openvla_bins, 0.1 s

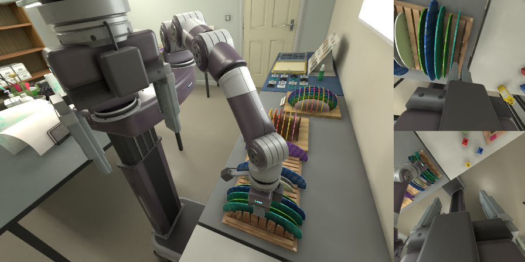R -75 11 240, 13 80 58, -74 47 -48, 94. L 176 219 504, 14 80 58, -44 58 -69, 10. Base. Camera 613, -13 -81 -58

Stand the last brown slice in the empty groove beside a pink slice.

128 128 128 128 128 128 255 129 134 133 128 128 128 27 128 128 128
